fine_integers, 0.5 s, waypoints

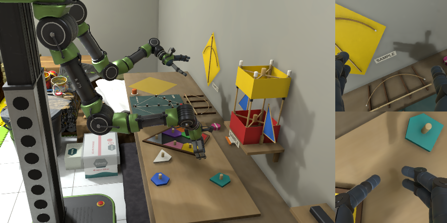R 647 -261 84, 31 -17 -93, -39 -92 4, 34, tips 0 -26 146, 12 25 146, -12 25 146. L 708 376 283, 92 -17 -35, -30 -88 -36, 126, tips 0 75 145, 12 -74 147, -12 -74 147. Base. Camera 264 -1363 866, 17 88 -45, 98 -18 3
64692,-26138,8411,29329,-5827,5261,3374,0,-2604,14559,1152,2473,14622,-1152,2487,14636,70793,37569,28326,-23796,7034,-17214,12610,0,7518,14543,1151,-7408,14653,-1151,-7408,14653,0,0,0

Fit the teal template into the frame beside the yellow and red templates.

70181,-36647,8194,24597,-14921,5249,3419,0,-2598,14564,1152,2483,14616,-1151,2498,14630,70802,37574,28319,-23794,7035,-17209,12610,0,7520,14542,1151,-7410,14652,-1151,-7410,14652,-22,-10,-1
